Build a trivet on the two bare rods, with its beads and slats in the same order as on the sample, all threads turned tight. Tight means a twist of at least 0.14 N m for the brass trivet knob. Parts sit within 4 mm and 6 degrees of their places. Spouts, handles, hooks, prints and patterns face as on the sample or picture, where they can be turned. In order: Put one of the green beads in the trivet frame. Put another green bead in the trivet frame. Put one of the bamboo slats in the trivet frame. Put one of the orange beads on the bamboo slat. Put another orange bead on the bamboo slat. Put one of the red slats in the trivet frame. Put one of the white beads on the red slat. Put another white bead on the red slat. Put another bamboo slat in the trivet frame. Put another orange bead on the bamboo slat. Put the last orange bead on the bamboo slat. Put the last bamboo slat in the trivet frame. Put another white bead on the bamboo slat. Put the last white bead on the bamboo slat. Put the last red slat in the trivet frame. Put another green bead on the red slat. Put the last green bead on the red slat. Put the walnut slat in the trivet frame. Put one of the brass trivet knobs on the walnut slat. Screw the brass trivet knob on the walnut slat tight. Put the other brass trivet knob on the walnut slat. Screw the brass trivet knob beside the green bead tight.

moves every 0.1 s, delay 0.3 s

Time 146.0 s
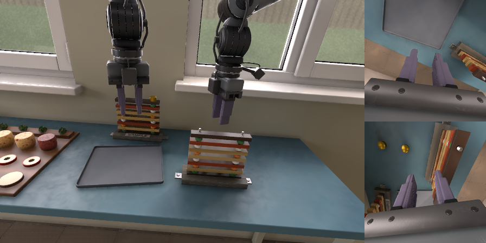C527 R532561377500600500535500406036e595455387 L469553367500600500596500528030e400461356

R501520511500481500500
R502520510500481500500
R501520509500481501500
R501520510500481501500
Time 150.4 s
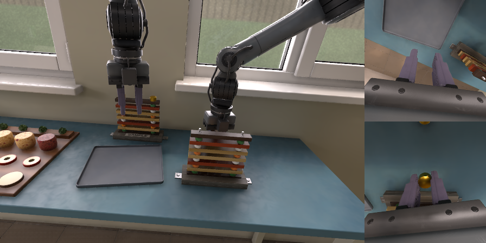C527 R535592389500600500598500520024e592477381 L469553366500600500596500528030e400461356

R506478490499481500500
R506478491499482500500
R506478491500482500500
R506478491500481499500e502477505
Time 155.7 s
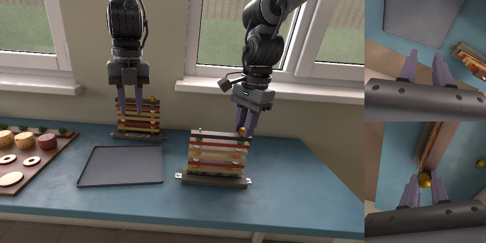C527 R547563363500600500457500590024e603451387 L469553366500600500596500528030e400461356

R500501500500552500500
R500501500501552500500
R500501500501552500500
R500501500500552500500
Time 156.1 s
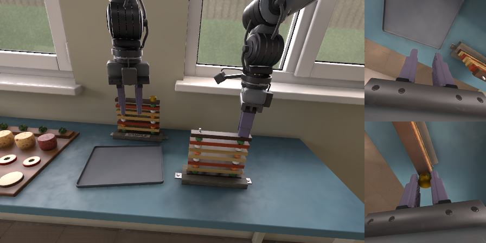C527 R547563363500600500533500594024e607457385 L469553366500600500596500528030e400461356

R500501500500552500500e505510497
R500501500500552500500
R500501500500552500500
R500501500500552500500e500501500
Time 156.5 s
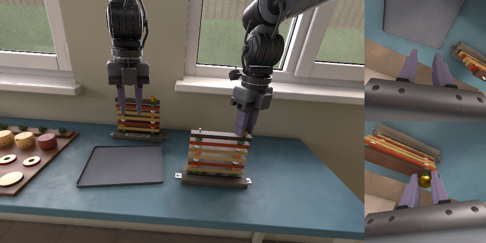C527 R547563363500600500590500543024e610462383 L469553366500600500596500528030e400461356

R500501500500553500500e498498501
R500501500500552500500
R500501500500552500500e499500500
R500501500500552500500e498497501
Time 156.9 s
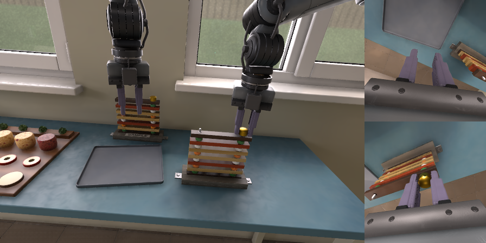C527 R547563363500600500594500466024e611465383 L469553366500600500596500528030e400461356

R500501500500552500500
R500501500500552500500e499500500
R500501500500552500500e498497501
R500501500500552500500
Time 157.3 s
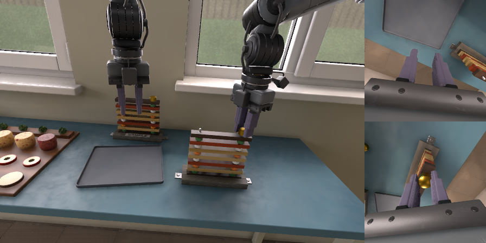C527 R547563363500600500542500409024e611465383 L469553367500600500596500528030e400461356

R500501500500552500500e500500500
R500501500500548500500e498497501
R500501500500530500500
hold
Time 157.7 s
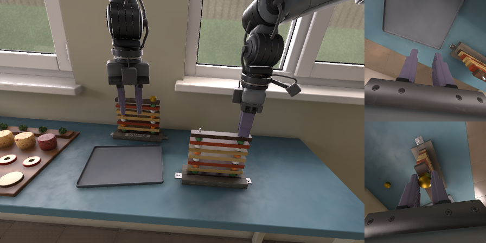C527 R547563363500600500475500403024e612466382 L469553367500600500596500528030e400461356

R500501500500502500500
hold
hold
R500501500500499500510
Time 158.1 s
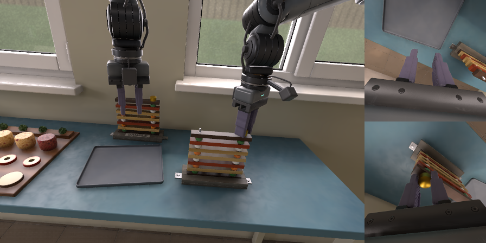C527 R547563363500600500427500431024e611465382 L469553367500600500596500528030e401461356

R500501500500499500509
hold
hold
hold
hold
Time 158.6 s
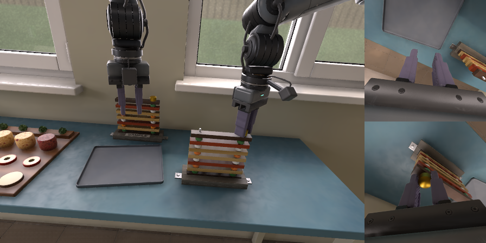C527 R547563363500600500427500432025e611465382 L469553367500600500596500528030e401461356

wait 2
R500499500500496500500
R500499500500478500500
R500500500500458500500e495489504
R500500500500449500500
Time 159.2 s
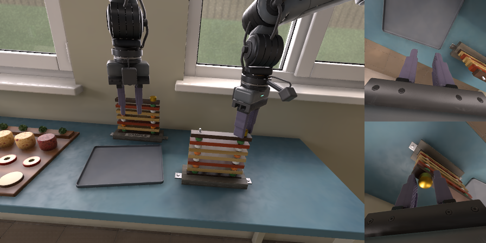C527 R547563363500600500427500431033e611466382 L469553367500600500596500528030e400461356

R500500501500447500500
R500500500500447500500e493487504
R500500500500447500500
R500499500500447500500
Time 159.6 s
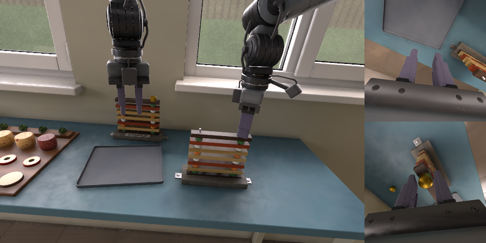C527 R547563363500600500472500404033e610462384 L469553367500600500596500528030e400461356

R500500500500448500500e491487503
R500500500500447500500
R500500500500447500500
R500500500500448500500e491485503
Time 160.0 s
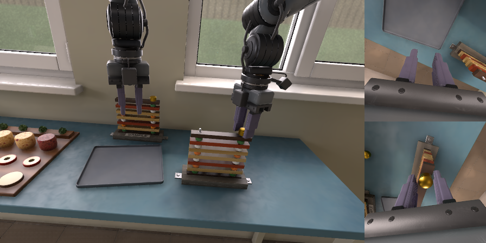C527 R547563363500600500550500413033e607457385 L469553367500600500596500528030e400461356

R500500500500447500500
R500500500500447500500
R500500500500447500500
R500500500500447500500e498496501
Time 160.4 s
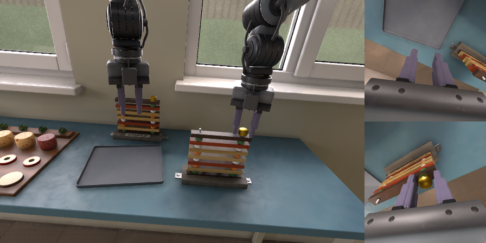C527 R547563363500600500597500475033e602451387 L469553366500600500596500528030e400461356

R500499500500447500500
R500500499500447500500e502500501
R500500500500447500500
R500500500500448500500e502501500
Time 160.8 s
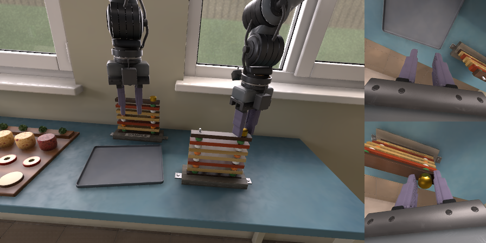C527 R547563364500600500585500553033e599447387 L469553367500600500596500528030e400461356

R500500501500448500500e503503499
R500500500500447500500
R500500500500447500500e500500500 Le500501500
R500500500500447500500e502503500 Le500500500
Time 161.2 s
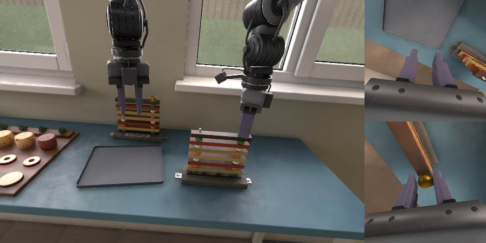C527 R547563363500600500531500595033e599446387 L469553367500600500596500528030e400461356

R501500500500447500500e504504499
R500500500500447500500
R500500500500451500500
R500500500500470500500
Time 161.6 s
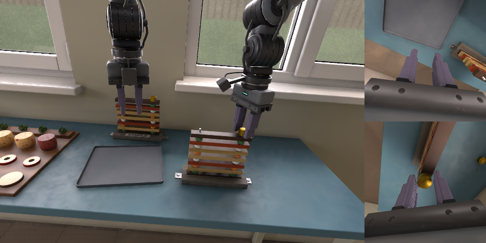C527 R546563363500600500453500588033e599446387 L469553367500600500596500528030e400461356

R500500500500489500500
hold
R500500500500500500467
hold
